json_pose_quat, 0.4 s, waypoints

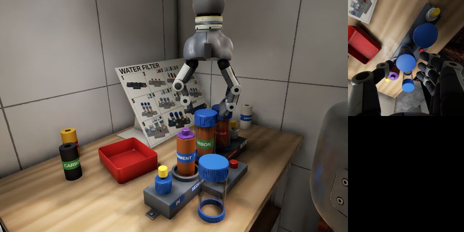R 520 73 916, 0 0 -100, -45 -89 0, 64, tips 0 -45 176, 30 42 178, 0 42 178, -30 42 178. Camera 41 310 1081, 90 -28 -34, -31 -95 -3
{"arm": {"position": [0.520, 0.073, 0.916], "rotation": [0.002, -0.973, 0.231, 0.000], "gripper": 0.064, "thumb": [0.000, -0.045, 0.176], "index": [0.030, 0.042, 0.178], "middle": [0.000, 0.042, 0.178], "ring": [-0.030, 0.042, 0.178]}}

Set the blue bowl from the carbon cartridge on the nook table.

{"arm": {"position": [0.520, 0.073, 0.901], "rotation": [-0.001, -0.891, 0.453, -0.002], "gripper": 0.055, "thumb": [0.000, -0.040, 0.176], "index": [0.030, 0.037, 0.178], "middle": [0.000, 0.037, 0.178], "ring": [-0.030, 0.037, 0.178]}}
